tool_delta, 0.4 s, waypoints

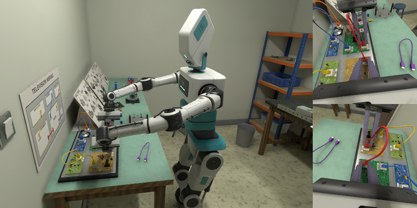R -261 645 1036, 8 82 -56, -99 -2 -16, 20. L -246 643 936, -11 74 66, 99 0 16, 20. Base. Camera 1565, 1 37 93, 100 -2 0

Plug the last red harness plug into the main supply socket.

R484500514500499500481 L481500511500499500480 B500500500
